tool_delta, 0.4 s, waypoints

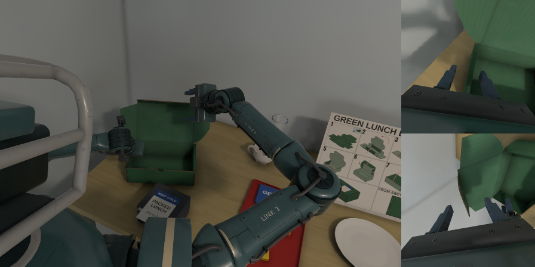R 5 460 770, -51 54 67, 6 80 -60, 73. L -191 653 735, -5 78 62, 100 4 4, 54. Base. Camera 719, 6 59 80, 100 -9 0

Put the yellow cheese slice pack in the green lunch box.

R532596436468493470533 L532465440496491482506 B500500500
